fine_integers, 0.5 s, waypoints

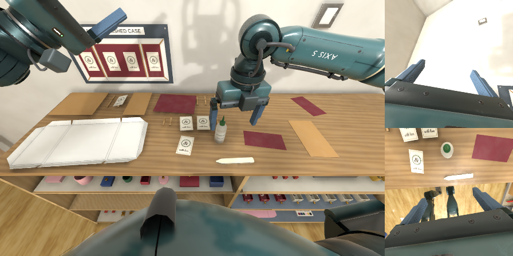R 378 -175 209, 0 0 -100, 0 -100 0, 110. L 467 78 485, 41 -83 39, 62 -6 -78, 110. Base. Head -9 46. Camera 109 -13 488, 69 -12 -72, -16 -99 0
37792,-17534,20948,-31412,6,16,11000,46723,7839,48487,703,13902,-18359,11000,0,0,0,-1656,7977

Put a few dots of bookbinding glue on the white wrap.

37789,-17519,20967,-31417,-3,15,11000,55639,21127,42757,-13474,11102,-20385,11000,0,0,0,-1656,7977
